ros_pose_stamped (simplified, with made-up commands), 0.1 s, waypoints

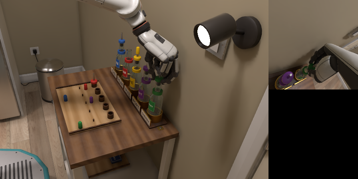R 795 -273 217, 1 1 -100, 71 -71 0, 22, tips 21 41 176, 34 85 178, 8 85 177, -15 61 80, -32 59 72. Base. Camera 364 -945 690, 36 75 -56, 91 -40 5
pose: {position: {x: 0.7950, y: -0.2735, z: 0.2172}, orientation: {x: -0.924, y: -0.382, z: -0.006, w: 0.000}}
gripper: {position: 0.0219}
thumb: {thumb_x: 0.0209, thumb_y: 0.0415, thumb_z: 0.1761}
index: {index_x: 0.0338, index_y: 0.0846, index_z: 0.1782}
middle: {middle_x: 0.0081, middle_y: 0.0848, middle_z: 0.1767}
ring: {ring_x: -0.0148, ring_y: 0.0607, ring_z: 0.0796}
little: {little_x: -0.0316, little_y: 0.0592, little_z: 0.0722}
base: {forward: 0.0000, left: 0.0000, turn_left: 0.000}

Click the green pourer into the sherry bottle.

pose: {position: {x: 0.7950, y: -0.2733, z: 0.2205}, orientation: {x: -0.924, y: -0.382, z: -0.005, w: 0.001}}
gripper: {position: 0.0065}
thumb: {thumb_x: 0.0268, thumb_y: 0.0914, thumb_z: 0.1541}
index: {index_x: 0.0288, index_y: 0.0586, index_z: 0.1671}
middle: {middle_x: 0.0071, middle_y: 0.0618, middle_z: 0.1656}
ring: {ring_x: -0.0143, ring_y: 0.0607, ring_z: 0.0793}
little: {little_x: -0.0309, little_y: 0.0592, little_z: 0.0720}
base: {forward: -0.0003, left: 0.0001, turn_left: 0.000}
